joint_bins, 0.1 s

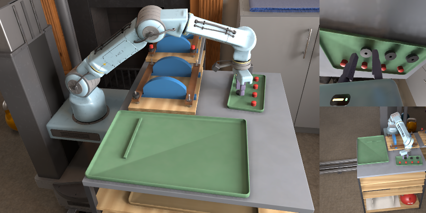R joints 6 47 22 66 -41 83 -26, 691 47 30, 0 0 -100, -30 96 0, 36. Torso joints 239. Base. Camera 638 -971 654, -21 79 -58, 98 21 -6

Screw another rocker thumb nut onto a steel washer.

128 129 128 129 128 127 128 128 128 128 128 128
